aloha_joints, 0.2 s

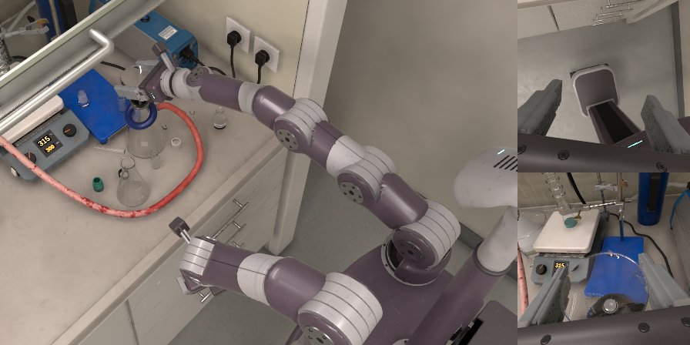R joints -1 72 -1 44 78 9 97, 828 -133 253, 87 18 -46, 21 -98 0, 79. L joints 3 -6 -4 140 25 45 138, 318 136 339, 15 -29 -95, -39 -90 21, 94. Torso joints 852. Camera -42 547 1564, 31 -44 -84, -76 -65 6
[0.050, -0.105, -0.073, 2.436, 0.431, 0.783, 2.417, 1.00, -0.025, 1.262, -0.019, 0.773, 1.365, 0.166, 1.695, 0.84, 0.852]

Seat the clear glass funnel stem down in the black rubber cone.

[0.050, -0.105, -0.073, 2.436, 0.431, 0.783, 2.416, 1.00, -0.025, 1.268, 0.069, 0.693, 1.454, 0.163, 1.604, 0.74, 0.852]
